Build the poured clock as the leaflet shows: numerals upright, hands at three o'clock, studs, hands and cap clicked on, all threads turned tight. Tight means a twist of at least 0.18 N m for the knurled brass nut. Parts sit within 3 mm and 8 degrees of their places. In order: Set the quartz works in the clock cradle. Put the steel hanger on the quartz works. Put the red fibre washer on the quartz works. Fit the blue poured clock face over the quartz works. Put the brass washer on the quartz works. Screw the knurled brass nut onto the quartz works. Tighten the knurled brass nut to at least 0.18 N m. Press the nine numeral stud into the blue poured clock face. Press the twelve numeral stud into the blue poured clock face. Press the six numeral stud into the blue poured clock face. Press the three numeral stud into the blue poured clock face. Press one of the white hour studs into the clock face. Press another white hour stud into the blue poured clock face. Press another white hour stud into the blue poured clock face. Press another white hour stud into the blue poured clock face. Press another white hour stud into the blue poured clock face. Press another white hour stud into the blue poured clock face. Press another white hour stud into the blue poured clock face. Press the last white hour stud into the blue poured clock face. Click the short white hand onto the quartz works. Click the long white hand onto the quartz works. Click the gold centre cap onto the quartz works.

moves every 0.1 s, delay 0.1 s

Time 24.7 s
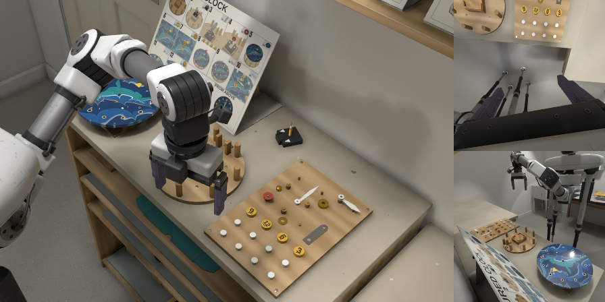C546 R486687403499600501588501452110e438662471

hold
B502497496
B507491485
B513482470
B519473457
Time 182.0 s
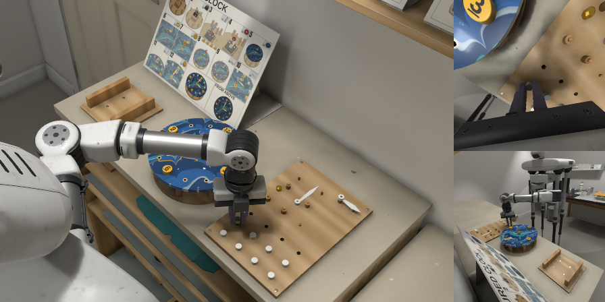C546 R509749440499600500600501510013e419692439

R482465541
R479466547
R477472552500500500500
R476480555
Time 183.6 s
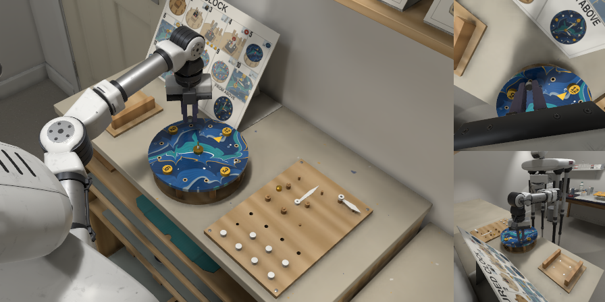C546 R479737509499600499599501510013e423692440

R500501500
R501504499
R502508499
R502510499
R501509499
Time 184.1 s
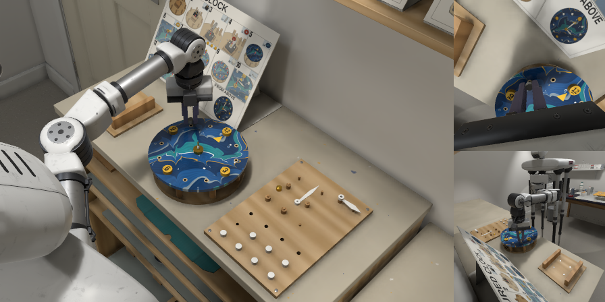C546 R479739508499600499599501510013e423693440

R500510500
R500511500
R500510500
R500509500
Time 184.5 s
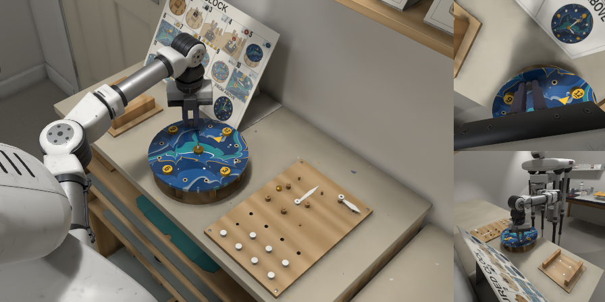C546 R479741508500600500599500510013e422694440

R500504500
R500499500
R501498500
hold
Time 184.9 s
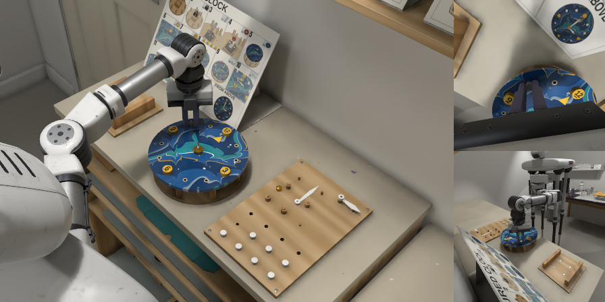C546 R479741508499600499599501510013e423694440

hold
R500498500500500500512
hold
hold
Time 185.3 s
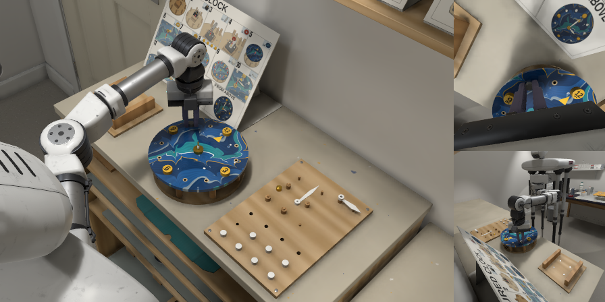C546 R480741508499600499599501510021e423694440

hold
R500499500
R500491500
R501482496
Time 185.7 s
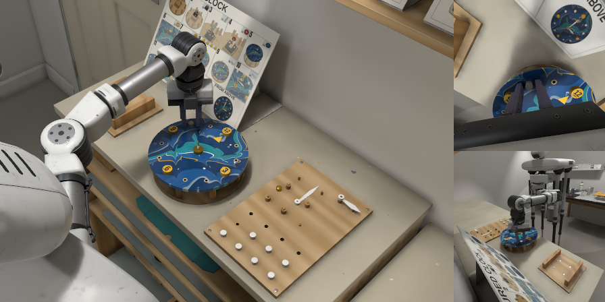C546 R480739508499600499599501510025e423693440

R506478480
R512479461
R516483448
R518489440
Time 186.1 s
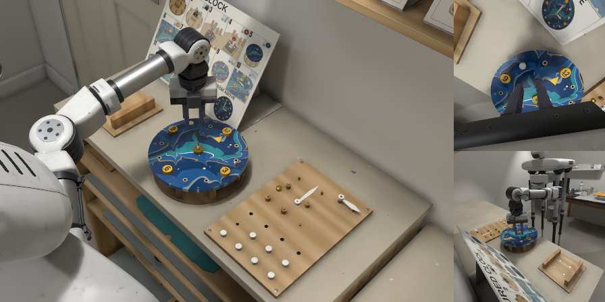C546 R484731494499600499599501510025e417688438

R518499437
R518507437499500499500
R518513438
R518517438
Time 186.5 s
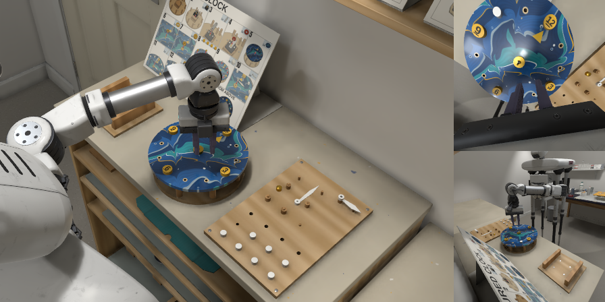C546 R491732468499600500599501510025e409688435

R518520438
R518523440
R517527444500500499500
R515528449
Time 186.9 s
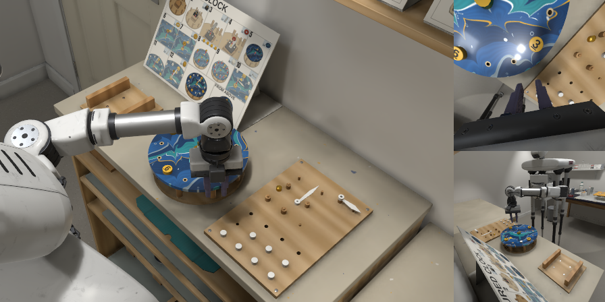C546 R499742443500600500599500510025e409690435

R511522462
R506515477
R503508489
hold
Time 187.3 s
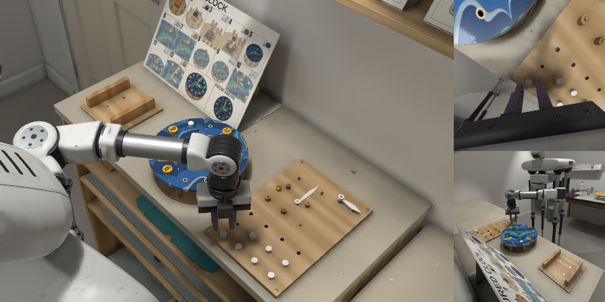C546 R502749432500600500599500510025e412692437

hold
hold
R500508501499500501500
R499515501
R499515501
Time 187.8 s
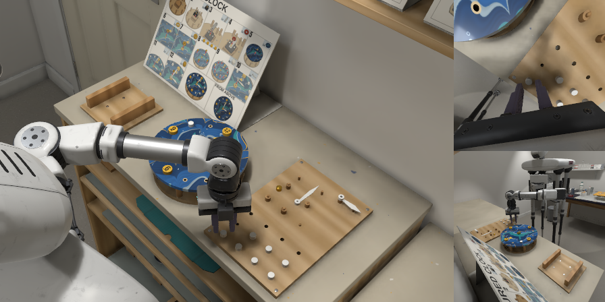C546 R502751432499600499599501510025e412694437

R500510500500500500481
hold
R500501500
hold
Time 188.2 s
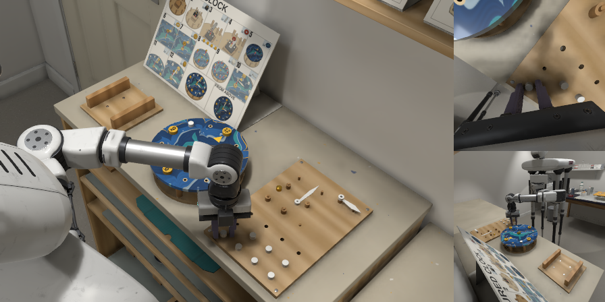C546 R502755432499600499599501510021e412695437

hold
hold
R500499500
R500491500
R500481503
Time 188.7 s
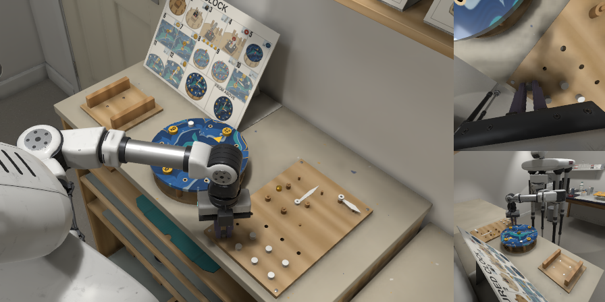C546 R501754432499600499599501510013e412694437

R498474518
R496471535
R495470547
R494470552
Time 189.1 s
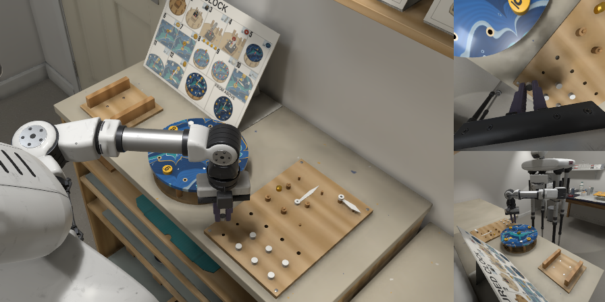C546 R500743442499600499599501510013e411690436

R493477556
R492486560
R492495562
R492500563
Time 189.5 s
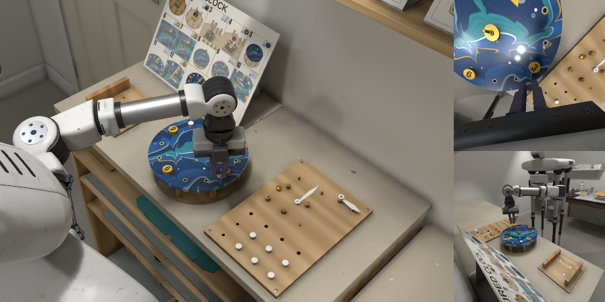C546 R497734466499600498599501510013e415689437

R492504563
R492506563
R492506560
R493505555501500501500
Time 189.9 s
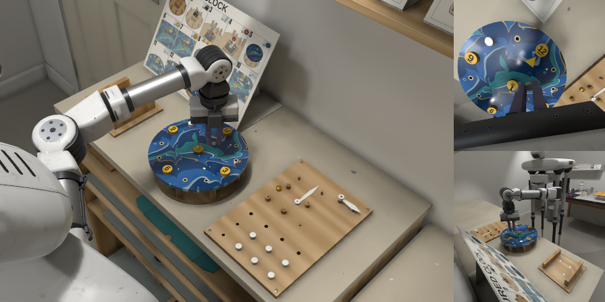C546 R494735493500600498599501510013e425691440

R495504541
R497503526
R499502512
R500501504
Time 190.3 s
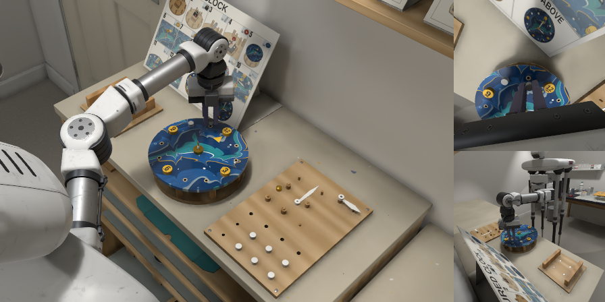C546 R492737508499600498599501510013e434691442

hold
hold
R500504500
R499508499
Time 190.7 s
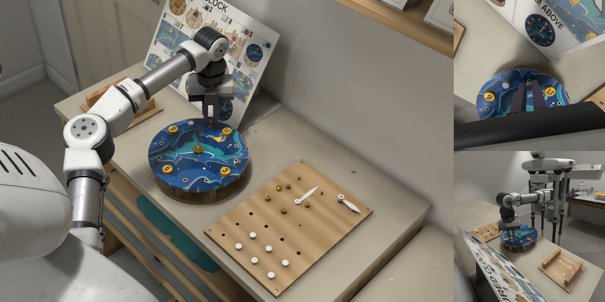C546 R492737508499600499599501510013e434692442

R499510499
R500510500
R501510500
R500512500500500500500
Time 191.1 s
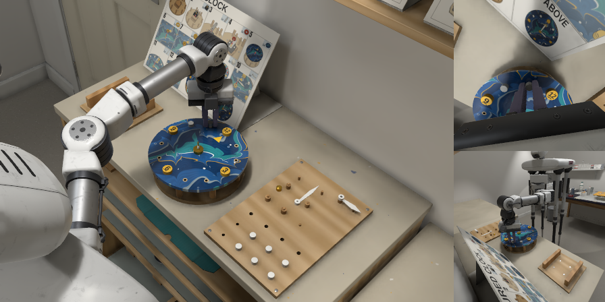C546 R492741508499600499599501510013e433694442

R500509500
R500508500500500500500
R500503500
R500499500
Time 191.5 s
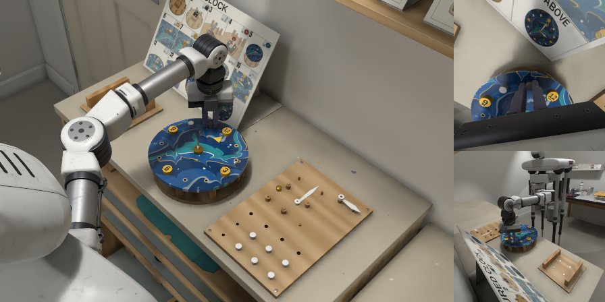C546 R492741508500600500600501510013e432694442

R500497500
hold
hold
hold
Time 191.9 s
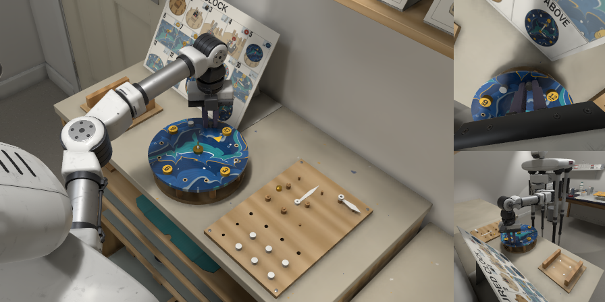C546 R492741508499600499600501510013e433693442

hold
R500499500500500500512
hold
hold
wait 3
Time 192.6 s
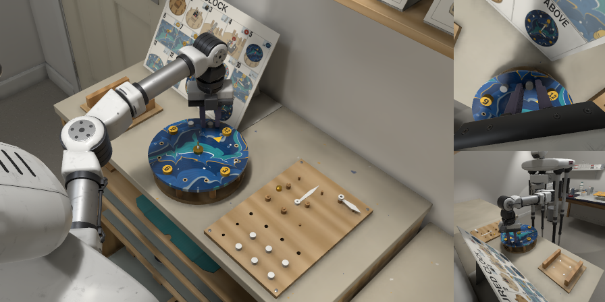C546 R492741508499600499600501510025e433693442

R500495500
R500486500
R504484488
R511491468
R517498451
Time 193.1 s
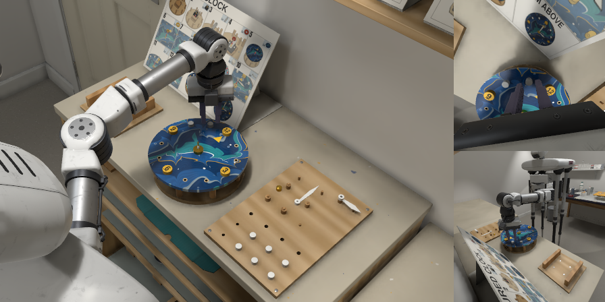C546 R493736505499600499600501510025e430690441

R520500442
R521500439
R521500438
R522503438499500499500e494503499
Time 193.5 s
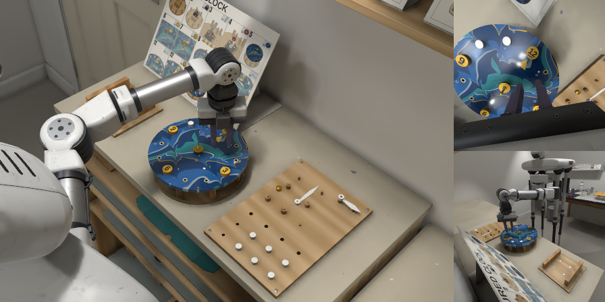C546 R502736480499600500600501510025e422689439

R521507438
R521513439
R521518440
R520522442
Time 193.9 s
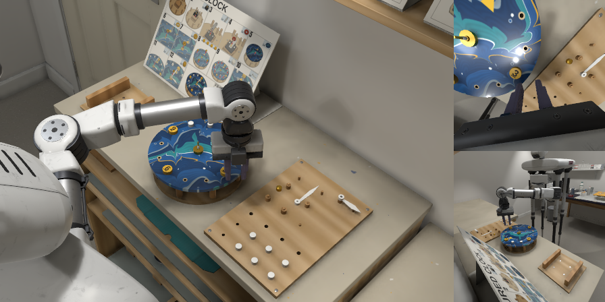C546 R510740454500600500599500510025e423691440

R519522445
R515519455
R511515469
R506509483
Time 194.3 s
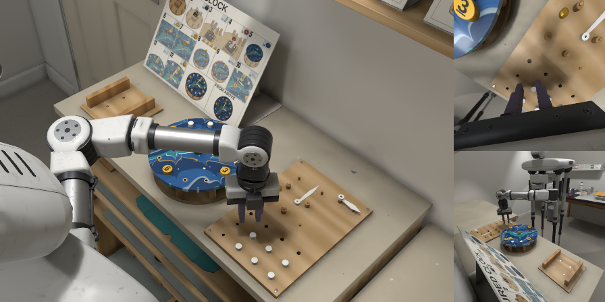C546 R517748433499600500600501510025e428693441

R502503493
hold
R500500500
hold
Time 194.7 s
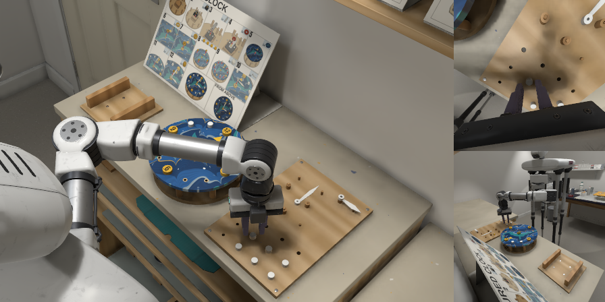C546 R518750430500600500600500510025e429693442

R500504500
R500510500
R500513500500500501500
R500511500
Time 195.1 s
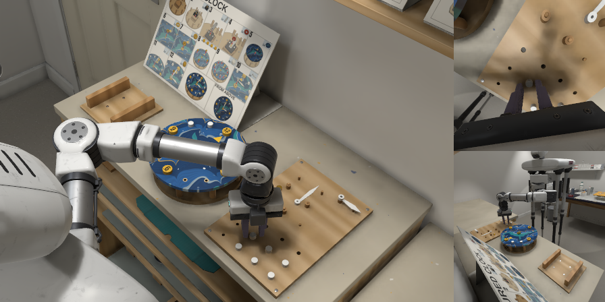C546 R518753430499600500599501510025e429695442

R500507500500500500481
hold
hold
hold
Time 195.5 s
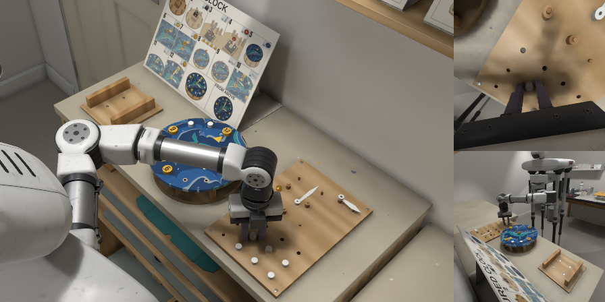C546 R518755430499600500599501510020e429695442

hold
hold
R500495500
R500486500
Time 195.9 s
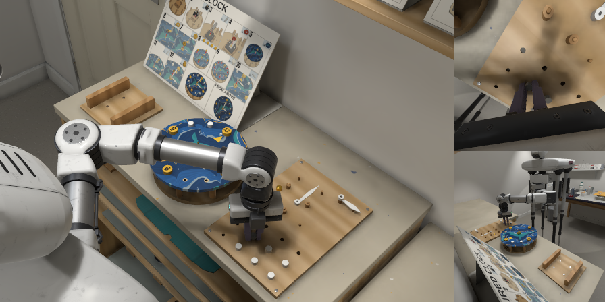C546 R518754430499600500600501510013e429695442

R498480511
R496479528
R493480543
R492479551
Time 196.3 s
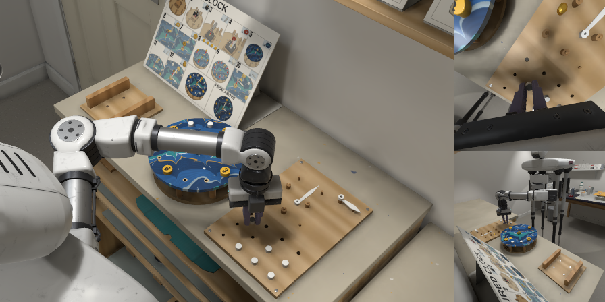C546 R516744444499600499599501510013e427692441

R492479554
R491481555
R491486557
R491492558
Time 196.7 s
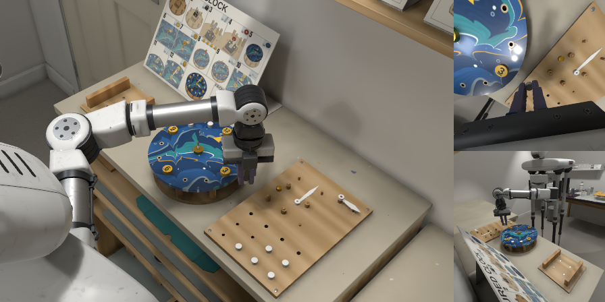C546 R513737467499600498600501510013e427690441

R492497557
R492499554
R493500544
R495501529
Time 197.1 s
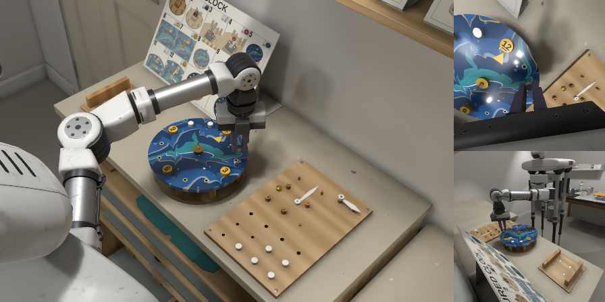C546 R510736487499600498599501510013e433690442

R498501516
hold
hold
hold
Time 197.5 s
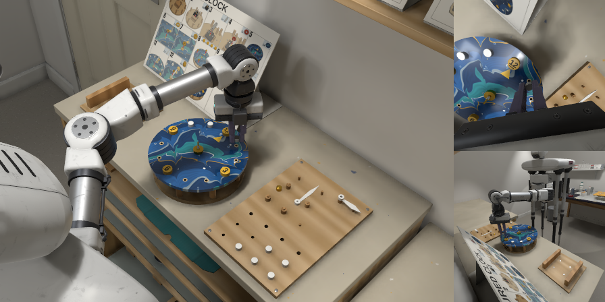C546 R509736491499600499600501510013e435691442

R500505500
R500510500
R500512500
R500510500
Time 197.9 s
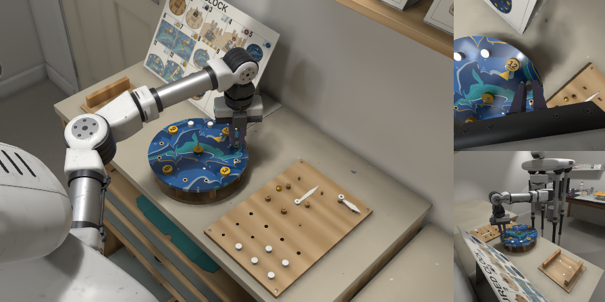C546 R509740491499600499600501510013e435692442

R500510500
R500511500
R500510500
R500509500
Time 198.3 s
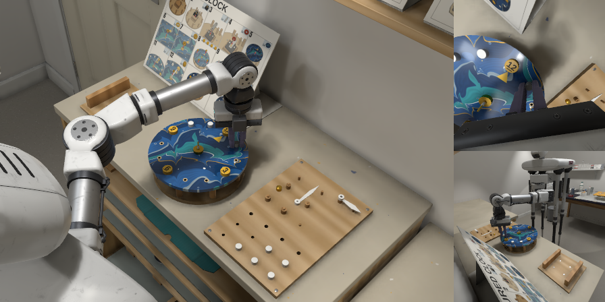C546 R509741491500600500600500510013e434693442

R500503500
R500499500
R500498500
hold
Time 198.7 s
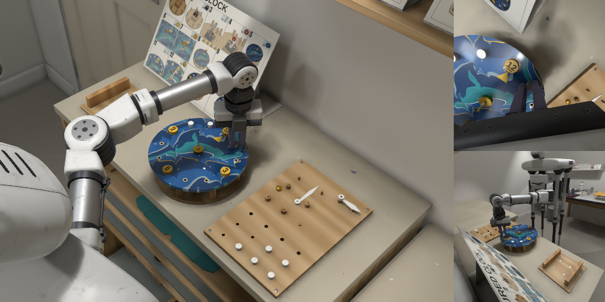C546 R509741491499600499600501510013e434693442

hold
R500498500500500500512
hold
hold
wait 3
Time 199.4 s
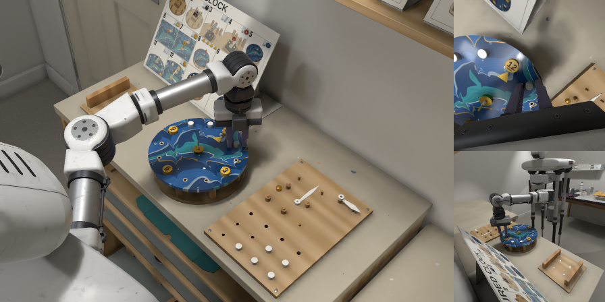C546 R509741491499600499600501510025e434693442

R500495500
R500486500
R501484488
R501492467
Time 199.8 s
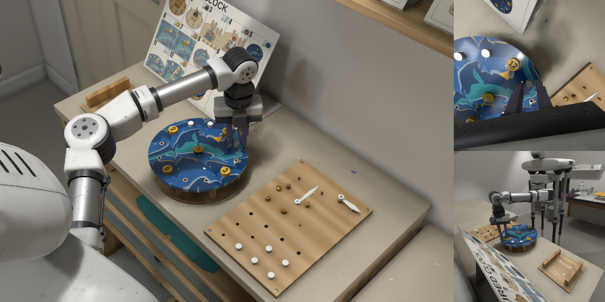C546 R509736489499600499600501510025e434690442

R501500449
R501503440
R501506436
R501510436
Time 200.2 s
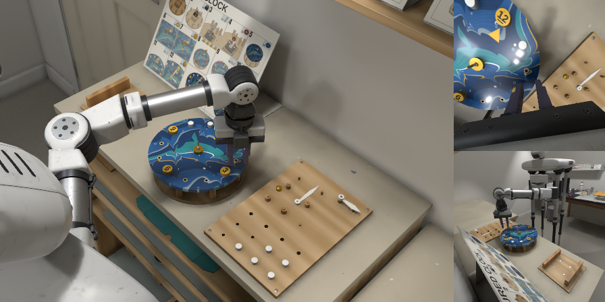C546 R509737465499600500600501510025e424689440

R502514436
R502517437
R502519438499500499500
R501519441
